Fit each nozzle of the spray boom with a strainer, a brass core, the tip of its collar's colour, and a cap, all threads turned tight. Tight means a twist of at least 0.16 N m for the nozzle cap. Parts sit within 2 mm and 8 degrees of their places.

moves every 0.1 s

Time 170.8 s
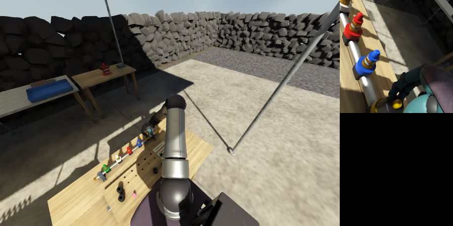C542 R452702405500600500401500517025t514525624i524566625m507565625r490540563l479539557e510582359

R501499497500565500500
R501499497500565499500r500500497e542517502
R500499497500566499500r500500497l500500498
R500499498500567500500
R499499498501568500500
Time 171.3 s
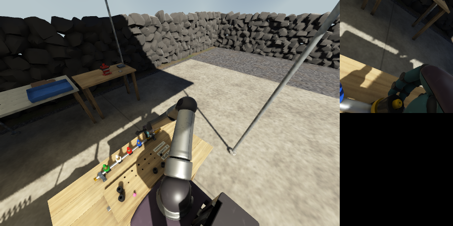C542 R452703405500600499458501591024t513526624i525566625m506565625r491540559l479540553e523587359

R499499498501568500500r499501498l500501498
R499499498501568499500e455521511
R499499499500568499500
R499499499500569499500
R499499499500569499500t507531489r500502499l500501499e457530506
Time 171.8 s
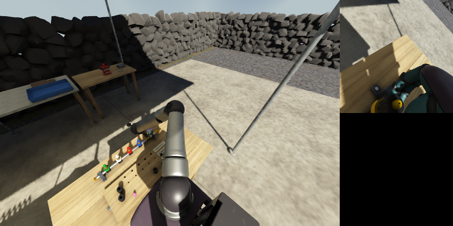C542 R452702405500600500553501585024t513526624i525566625m506565625r490541557l479541551e507595364

R499499499500569499500
R499499499500568500500
R499499500500568500500
R499499500500569500500
R499499500500569500500
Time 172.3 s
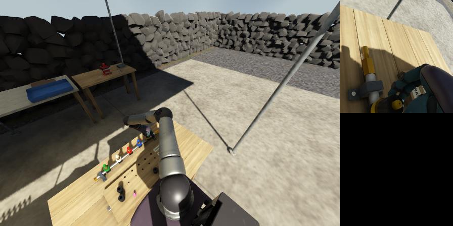C542 R452702405500600500600500500024t514526624i525566625m506565625r490542556l478542551e493609365

R500499500500569500500
R500499501500569500500
R501499501500569500500
R501499501500569500500t507532488i496483494m500487495r500501500
R501499500500569500500
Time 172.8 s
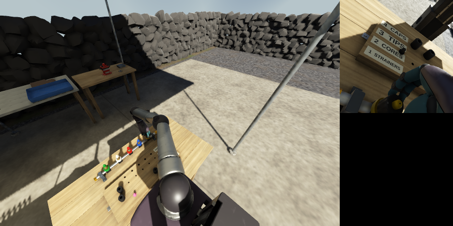C542 R452702404500600500554500416025t514526624i525566625m506565625r490543556l478542551e490622364

R502500500500569500500
R502500500500569501500
R501499500500569501500e570507502
R500499500500570501500t513532488i497485495m499485494
R499499500500569501500t516531488
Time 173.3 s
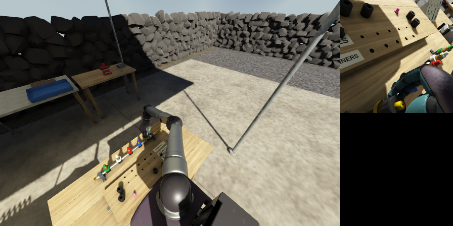C542 R453703404502600500459501409023t505527623i524563625m506567625r490543556l478542550e512626366

R499499499500493500500t520531489m499482493
Rt524530489m499481492
Rt527530489m499479491
Rm499482493
hold
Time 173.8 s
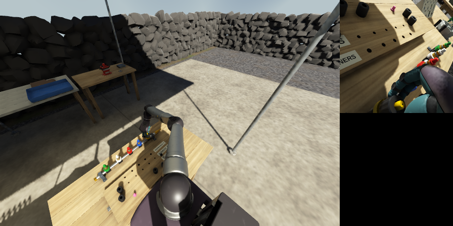C542 R453703404502600500465501406024t511526624i525564625m506567625r490543556l478542550e511626365

Rt514526491i497488496m499486495
Rt506510498i499496499m500495498
R500499499t500499500i500501500m501501500
Rt500497500i500503500m501503500
Rt501496500i500505500m500505500
R500497499t503488500i500514500m500513499r500500503l500499501
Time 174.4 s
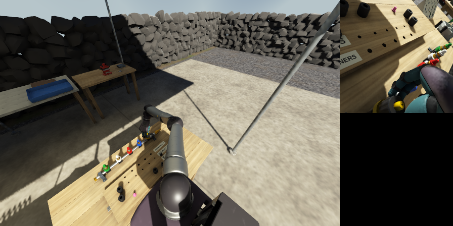C542 R452703404502600500465501406030t510523624i525567625m506570626r490543556l478542550e510626366

R500494499500499500500t504490500i499514500m500509500r500498506l500498505
R501489499500490500500t504494500i499508500r500499504l500498504
R501486498500478500500t502500500r500498505l501499506
R502481496500460500500t501501500m500499500r500499504
R503477492500445500500t501501500r500498503l501500504
